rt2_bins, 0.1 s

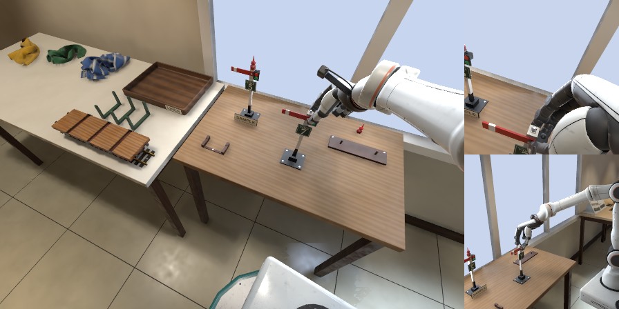R 590 243 248, -1 35 -94, 100 5 0, 14, tips 21 48 176, 33 84 178, 9 84 178, -15 61 79, -31 59 72. Base. Camera 4 196 738, 52 31 -80, 52 -85 0

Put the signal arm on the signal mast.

0 128 128 129 128 128 128 255 127 117 132 129 134 130 129 134 130 128 128 128 128 128 128 128 128 128
